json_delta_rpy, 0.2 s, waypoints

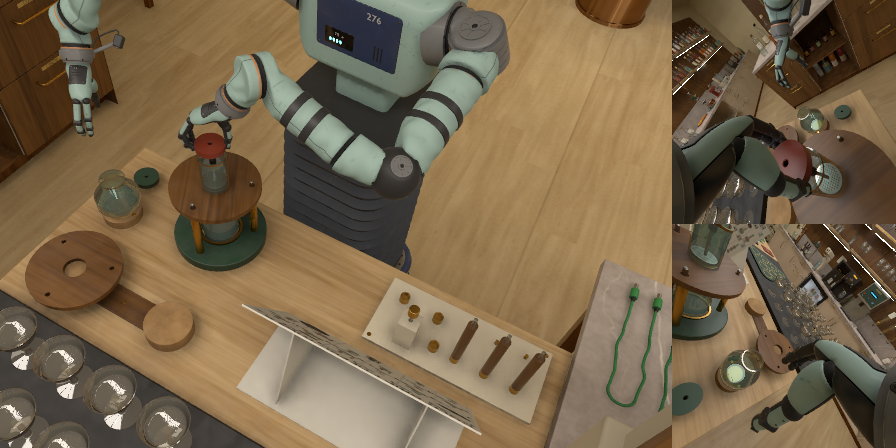R 433 -429 232, 0 0 -100, 84 54 0, 75, tips 13 -4 104, 18 83 106, 3 83 105. L 399 -139 295, 1 0 -100, -54 84 -1, 50, tips 13 -5 105, 18 -68 105, 3 -68 105. Base. Camera 1004 438 1115, -56 -26 -79, -51 85 8

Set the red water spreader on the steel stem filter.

{"right": {"position": {"x": 0.0, "y": 0.2, "z": 0.0}, "thumb": {"thumb_x": 0.1, "thumb_y": 0.0, "thumb_z": 0.0}, "middle": {"middle_x": 0.0, "middle_y": 0.2, "middle_z": 0.0}}, "left": {"position": {"x": -1.6, "y": -2.1, "z": -6.6}, "rotation": {"roll": 0.3, "pitch": 0.5, "yaw": 0.0}, "grip": 0.44, "thumb": {"thumb_x": 0.8, "thumb_y": -16.2, "thumb_z": -1.0}, "index": {"index_x": -0.8, "index_y": 10.2, "index_z": -1.2}, "middle": {"middle_x": 0.3, "middle_y": 6.1, "middle_z": -1.0}}}
